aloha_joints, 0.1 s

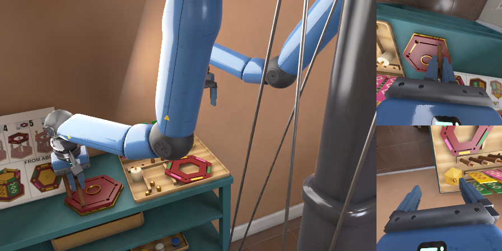R joints -22 26 78 0 -104 22, 554 -23 1004, 0 0 -100, 0 100 0, 94. L joints 43 5 90 7 -88 -46, 403 478 908, 17 -1 -99, 6 100 0, 14. Torso joints 832. Base. Camera -410 458 1450, 82 -36 -44, -42 -91 -5
[0.749, 0.090, 1.568, 0.125, -1.539, -0.801, 0.15, -0.385, 0.460, 1.354, 0.000, -1.814, 0.385, 1.00, 0.832, 0.000, 0.000, 0.000]

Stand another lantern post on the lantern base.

[0.749, 0.091, 1.544, 0.125, -1.515, -0.804, 0.00, -0.385, 0.460, 1.354, 0.000, -1.814, 0.385, 1.00, 0.832, 0.000, 0.000, 0.000]
